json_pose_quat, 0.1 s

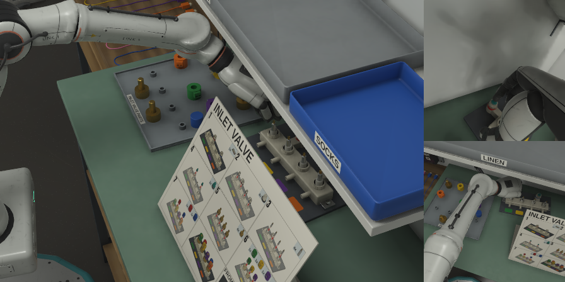R 809 55 85, 35 6 -94, 68 -71 20, 43, tips 21 22 177, 21 111 178, 9 62 105, -14 57 94, -30 55 85. Base. Camera 407 -1131 1130, 14 72 -68, 98 -22 -3
{"arm": {"position": [0.809, 0.055, 0.085], "rotation": [0.039, 0.907, 0.381, 0.175], "gripper": 0.043, "thumb": [0.021, 0.022, 0.177], "index": [0.021, 0.111, 0.178], "middle": [0.009, 0.062, 0.105], "ring": [-0.014, 0.057, 0.094], "little": [-0.030, 0.055, 0.085]}, "base": [0.000, 0.000, 0.000]}

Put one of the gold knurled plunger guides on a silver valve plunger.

{"arm": {"position": [0.784, 0.086, 0.086], "rotation": [0.001, 0.912, 0.350, 0.214], "ring": [-0.014, 0.057, 0.093]}}
